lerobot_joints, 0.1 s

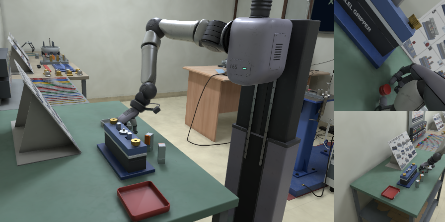R joints 117 73 9 120 2 38 -68, 381 -302 3, 0 0 -100, 99 -15 0, 18, tips 14 18 91, 14 60 92, 6 37 60, -8 34 53. Torso joints 827. Base. Camera 886 547 436, -61 -73 -31, -78 63 5
{"j1.pos": 117.2, "j2.pos": 73.0, "j3.pos": 8.6, "j4.pos": 119.9, "j5.pos": 1.7, "j6.pos": 37.7, "j7.pos": -67.6, "grip.pos": 23, "thumb_x.pos": 13.8, "thumb_y.pos": 17.8, "thumb_z.pos": 90.9, "index_x.pos": 13.9, "index_y.pos": 60.4, "index_z.pos": 91.8, "middle_x.pos": 5.6, "middle_y.pos": 36.9, "middle_z.pos": 60.0, "ring_x.pos": -8.4, "ring_y.pos": 34.2, "ring_z.pos": 53.4, "t1.pos": 827.1, "forward.pos": 0.0, "left.pos": 0.0, "turn_left.pos": 0.0}

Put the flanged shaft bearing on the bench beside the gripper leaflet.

{"j1.pos": 135.6, "j2.pos": 73.9, "j3.pos": -4.8, "j4.pos": 124.6, "j5.pos": 8.5, "j6.pos": 37.6, "j7.pos": -74.0, "grip.pos": 22, "thumb_x.pos": 13.8, "thumb_y.pos": 17.9, "thumb_z.pos": 91.0, "index_x.pos": 13.8, "index_y.pos": 60.6, "index_z.pos": 91.8, "middle_x.pos": 5.6, "middle_y.pos": 36.1, "middle_z.pos": 62.4, "ring_x.pos": -8.4, "ring_y.pos": 33.7, "ring_z.pos": 55.7, "t1.pos": 826.6, "forward.pos": 0.0, "left.pos": 0.0, "turn_left.pos": 0.0}
